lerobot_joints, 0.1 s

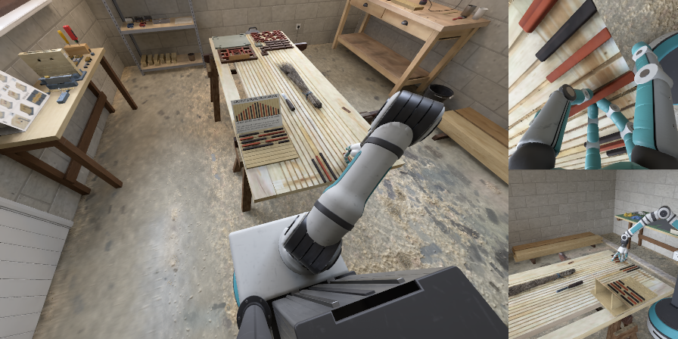R joints 56 46 89 5 40 -150, 414 -500 774, 9 -3 -100, 1 100 -3, 11, tips 0 -14 146, 90 -29 145, 9 10 145, -8 10 146, -89 -29 145. Torso joints 604. Base. Head -15 56. Camera 10 165 1539, 54 -14 -83, -26 -97 0
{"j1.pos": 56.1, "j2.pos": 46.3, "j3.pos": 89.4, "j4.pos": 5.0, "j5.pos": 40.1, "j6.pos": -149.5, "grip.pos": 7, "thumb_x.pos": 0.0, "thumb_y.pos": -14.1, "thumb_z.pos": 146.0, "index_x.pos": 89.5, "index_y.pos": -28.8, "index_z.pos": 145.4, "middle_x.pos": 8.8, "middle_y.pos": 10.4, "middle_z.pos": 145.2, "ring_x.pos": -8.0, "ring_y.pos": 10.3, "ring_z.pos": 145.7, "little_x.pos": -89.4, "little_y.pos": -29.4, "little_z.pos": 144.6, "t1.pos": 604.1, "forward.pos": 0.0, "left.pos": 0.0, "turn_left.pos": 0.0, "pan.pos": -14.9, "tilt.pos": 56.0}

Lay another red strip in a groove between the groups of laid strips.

{"j1.pos": 56.1, "j2.pos": 46.9, "j3.pos": 88.9, "j4.pos": 5.1, "j5.pos": 40.0, "j6.pos": -149.6, "grip.pos": 0, "thumb_x.pos": 0.0, "thumb_y.pos": -5.5, "thumb_z.pos": 140.7, "index_x.pos": 89.4, "index_y.pos": -28.7, "index_z.pos": 145.4, "middle_x.pos": 9.5, "middle_y.pos": 4.3, "middle_z.pos": 142.6, "ring_x.pos": -8.9, "ring_y.pos": 2.3, "ring_z.pos": 142.6, "little_x.pos": -89.3, "little_y.pos": -29.3, "little_z.pos": 144.6, "t1.pos": 604.1, "forward.pos": 0.2, "left.pos": 0.1, "turn_left.pos": 0.0, "pan.pos": -14.7, "tilt.pos": 56.0}
